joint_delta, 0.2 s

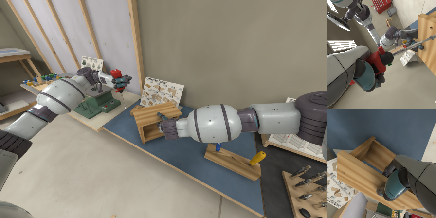R joints 114 15 -115 108 21 -47 -92, 720 228 967, 74 67 1, 2 0 -100, 11, tips 22 40 152, 28 72 154, 6 72 154. L joints 60 62 -20 83 -26 79 22, 730 403 1199, 70 -71 -4, 70 70 -11, 0, tips 13 -56 140, 27 -38 131, 8 -44 97. Torso joints 473. Base. Head 18 37. Camera 203 27 1448, 76 25 -60, 31 -95 0

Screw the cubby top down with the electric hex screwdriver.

R499500500501497498501489t499536484i501476490m501487494 L501502499502499499504500t504481492i499503497m500505495 B500500500
